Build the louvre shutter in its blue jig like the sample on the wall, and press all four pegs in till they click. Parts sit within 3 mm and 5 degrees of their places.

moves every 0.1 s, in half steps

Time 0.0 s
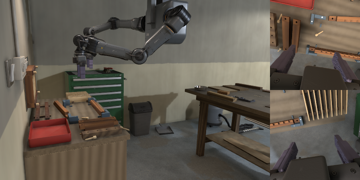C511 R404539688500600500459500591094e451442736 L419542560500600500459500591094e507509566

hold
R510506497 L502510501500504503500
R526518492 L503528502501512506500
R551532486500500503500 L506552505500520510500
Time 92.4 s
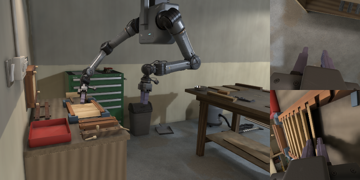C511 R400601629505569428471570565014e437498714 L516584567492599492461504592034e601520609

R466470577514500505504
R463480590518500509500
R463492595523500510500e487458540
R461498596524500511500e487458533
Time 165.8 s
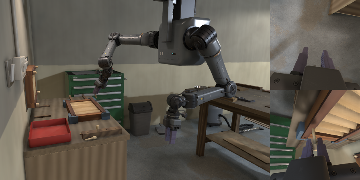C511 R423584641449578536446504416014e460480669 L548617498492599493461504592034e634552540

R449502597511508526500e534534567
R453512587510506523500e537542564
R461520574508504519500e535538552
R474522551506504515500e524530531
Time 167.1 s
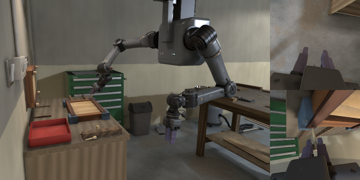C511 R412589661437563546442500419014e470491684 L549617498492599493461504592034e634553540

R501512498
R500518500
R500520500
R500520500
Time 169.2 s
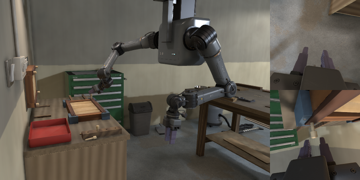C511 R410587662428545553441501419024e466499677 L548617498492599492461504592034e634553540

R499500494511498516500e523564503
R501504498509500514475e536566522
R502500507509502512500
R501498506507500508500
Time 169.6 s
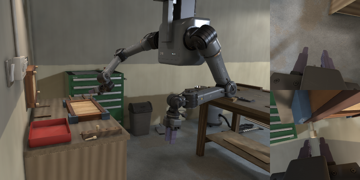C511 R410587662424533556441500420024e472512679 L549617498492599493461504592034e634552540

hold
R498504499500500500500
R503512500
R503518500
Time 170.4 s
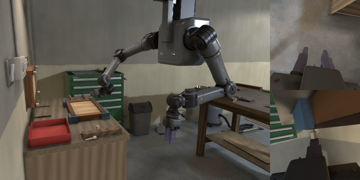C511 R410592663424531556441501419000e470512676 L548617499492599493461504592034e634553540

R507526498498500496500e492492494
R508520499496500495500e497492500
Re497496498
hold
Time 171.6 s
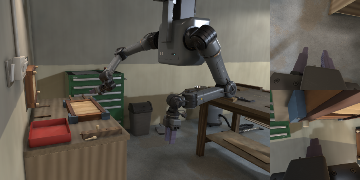C511 R411585654420535549451509413003e472508681 L548617499492599493461504592034e634553540

R512498429512470481500e475474473
R512498429512470481500e472472471
R511498430512470481500e473468466
R511500430512472481500e467466457
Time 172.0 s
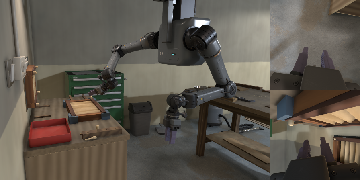C511 R414585638416543533475523406028e466502674 L549617498492599492461504592034e634553540

R512500429513472480500e467464452
R512500429513470480500e469454451
R512498431512470481500e474450455
R513498434512472481500
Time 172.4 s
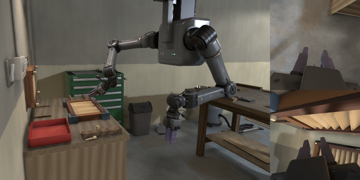C511 R417584622417553519501534406028e459492664 L549617498492599492461504592034e634553540

R514500430513472480500e486470469
R515500428513470480500e496482489
R515500431512470481500e498492499
R516500434512470481500e500498497
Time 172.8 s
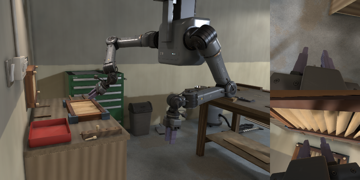C511 R419584609422562508524541412028e457488660 L549617498492599492461504592034e634552540

R516498429512470481500e496494482
R515498428512470481500
R515498428510472480500
R517498432510472480500
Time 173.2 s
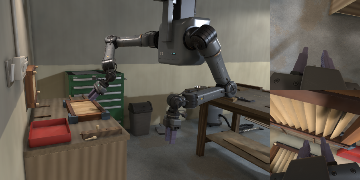C511 R423584591433574496552543426028e455486654 L549617498492599492461504592034e634552540

R517498435513470480500
R516498434512470481500
R515498431512472481500
R518500433512472481500
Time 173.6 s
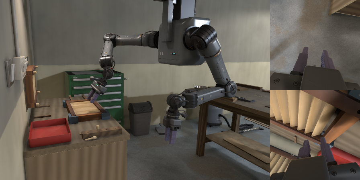C511 R426584578444583491570541442028e453483644 L548617498492599492461504592034e634552540

R518498433512470481500
R517498435513470480500e495484444
R516496434513470480500
R517496435512472481500
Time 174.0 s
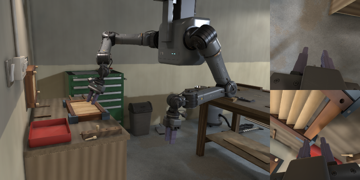C511 R431583561462592488589532467028e452480632 L548617498492599492461504592034e634552540

R519498436512472481500
R519498436512470481500
R517498435512470481500
R517496435512472481500
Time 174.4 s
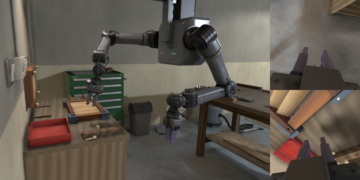C511 R435583547478597490597521491028e454480618 L549617498492599492461504592034e634552540

R519496436512472481500
R518498441512472481500
R515498444511474483500
R512496451509476485500
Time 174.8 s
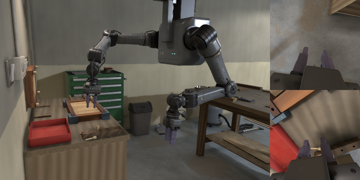C511 R439582533494600496599507513028e459481600 L549617498492599492461504592034e634552540

R510496465507482490500
R507498478505490494500
R503500490
hold
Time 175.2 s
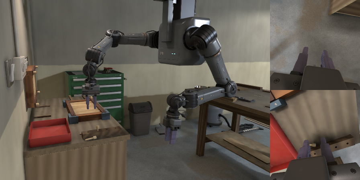C511 R440582527500600500597500522028e464482591 L549617498492599492461504592034e634552540

hold
B500500505
B500499519
B500499537
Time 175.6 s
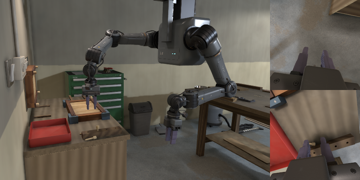C511 R441582525500600500597500525028e463482589 L550617498492599492459504591034e635552541

B500499550
B501500553
B501500546
B500499531
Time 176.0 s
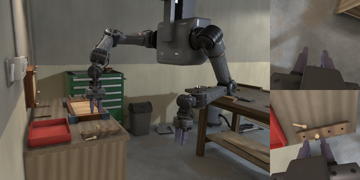C511 R452582505500600500592500539028e463482572 L563617495493599491445504584034e640552551

B500499512
hold
hold
hold
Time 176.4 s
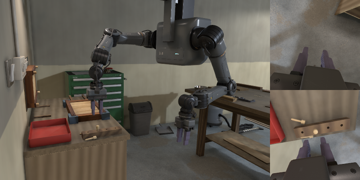C511 R453581503500600500591500541028e463482570 L565617496493599491444504583034e640552553

hold
hold
hold
R500514500499500502500
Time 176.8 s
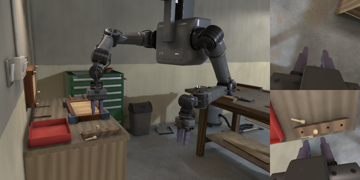C511 R453582503500600500591500541028e463482570 L565617496493599491444504583034e640552553

R502532501
R503552502496500502500
R502564501495500504500
R500562503496500502500
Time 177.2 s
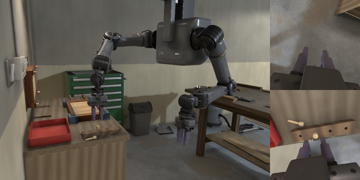C511 R453592503498600498591503541028e463488570 L565617496493599491444504583034e640552553

R500552500
R500536500499500502500
R500522500
R497510500
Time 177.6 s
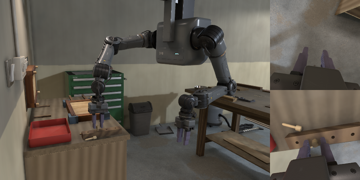C511 R453601503497600497591504541028e465494569 L565617496493599491444504583034e640552553

R500504500
hold
R500500500500500500472
R500500500
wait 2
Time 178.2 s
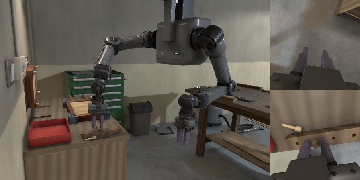C511 R453601503497600497591504541027e465494569 L565617496493599491444504583034e640552553

hold
hold
R500496500
R500480500
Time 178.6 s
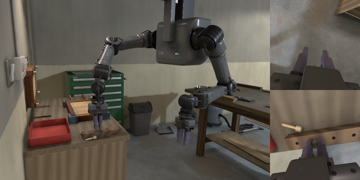C511 R453601503497600497591504541014e465494569 L565617496493599491444504583034e640552553

R500460500
R499446502
R498442509
R497448540
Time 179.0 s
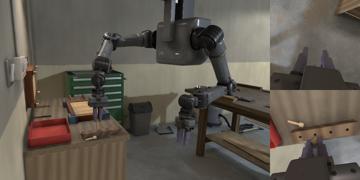C511 R453590504497600496591504541014e461486572 L565617496493599491444504583034e640552553

R497460576501500498500
R496478598
R497494606502500497500
R496500608
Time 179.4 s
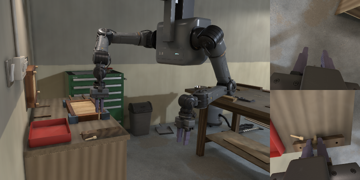C511 R452584524498600497591503541014e450480591 L565617496493599491444504583034e640552553

R496500608
R496500608504500498500
R496502608
R496502608e487488593
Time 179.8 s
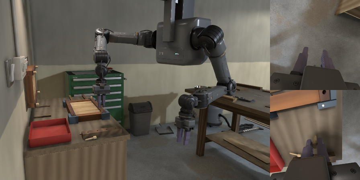C511 R451584545499600498591502541014e444478612 L565617496493599491444504583034e640552553

R496502608501500498500
R496506598
R498510582501500498500e502512580
R499512557503500500500e503522555
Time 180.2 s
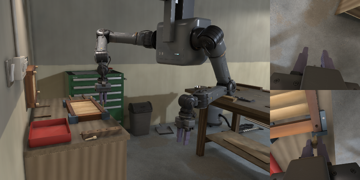C511 R451586570500600499591501541014e443477632 L565617496493599491444504583034e640553553

R499514534503500500500e502516534
R499510514e501508516
hold
R499500502
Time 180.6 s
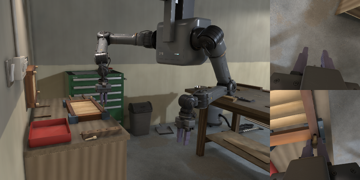C511 R450588575500600500591500541014e443480637 L565617496493599491444504583034e640552553

hold
hold
R501500498504500501500
R501502498507500500500
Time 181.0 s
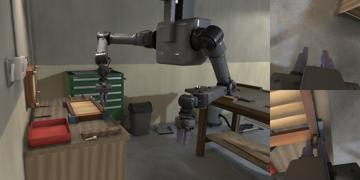C511 R450588574500600502591500541014e443480636 L565617496493599491444504583034e640552553

R500510497
R500520500503500500500
R502524501
R500522500
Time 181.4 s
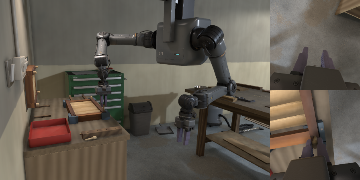C511 R450592574500600504591499541014e443482632 L565617496493599491444504583034e640552553

R500520500
R500518500
R500512500
hold
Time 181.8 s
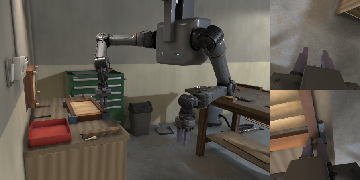C511 R450595574500600504591498541014e443484631 L565617496493599491444504583034e640552553

hold
hold
R500500500499500502510
R500500500499500502507
hold
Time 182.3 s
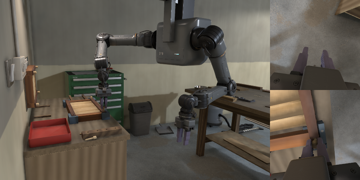C511 R450595574499600504591499541014e443484632 L565617496493599491444504583034e640552553

hold
hold
hold
R500494500
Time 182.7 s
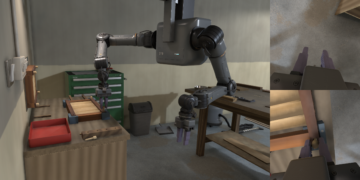C511 R450595574499600504591499541021e443484632 L565617496493599491444504583034e640552553

R499482502
R498476503
R498478506
R500486503
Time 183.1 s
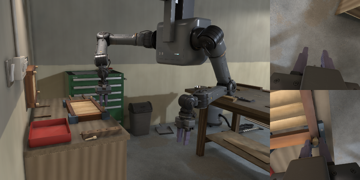C511 R450590575499600503591499541021e443482634 L565617496493599491444504583034e640552553

R500494500
R500498500
hold
R500500500500500500479
hold
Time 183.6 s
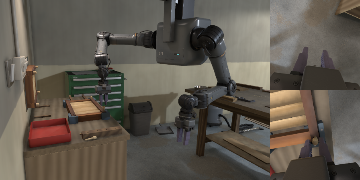C511 R450590575499600503591499541021e443481634 L565617496493599491444504583034e640552553

hold
hold
hold
hold
R500504500
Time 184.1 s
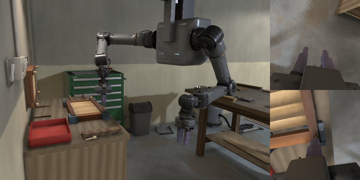C511 R450590575499600503591499541000e443481634 L565617496493599491444504583034e640552553

R502512501
R500520503501500498500
R500522503
R502524504
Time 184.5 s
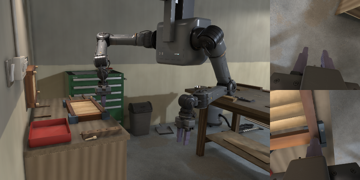C511 R450592575500600504591499541000e443483633 L565617495493599491444504583034e640552553

R504528505
R504528505
R502526507
R504522508503500500500
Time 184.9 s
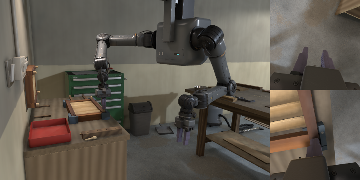C511 R450596575500600503591499541000e443485633 L565617496493599491444504583034e640552553

hold
hold
hold
R502500504502500501500
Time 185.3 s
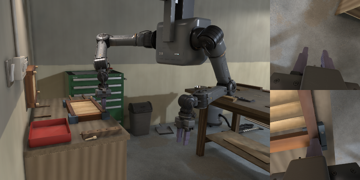C511 R450596575500600503591499541000e443485633 L564617495493599491444504583034e640552553

R498480496e499482492
R492468468500504500500
R482470438499508502540
R480490414499508502540
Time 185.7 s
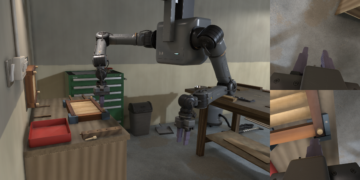C511 R448591566499600503593500538000e442482627 L565617496493599491444504583034e640552553

R480510399498510499540
R479520396498512499540
R476522396497512500540
R476522396497512500540
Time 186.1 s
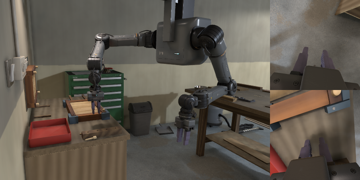C511 R443595543500600502596499529029e445486607 L565617496493599491444504583034e641552552

R476520396497512500540
R476520396499512502530
R475520398499510502500
R479520406497510500500
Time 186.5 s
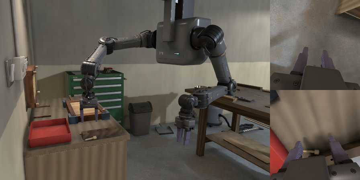C511 R438600520501600501598499521066e454493584 L565617495493599491444504583034e641552552

R481518420497510500500
R484512442499506502500
R490506464498504503500
R492502484
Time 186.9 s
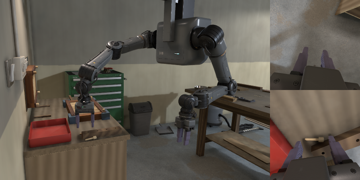C511 R436602509501600500599499517066e468500568 L565617495494599491444504583034e641552552

hold
hold
hold
R501514498
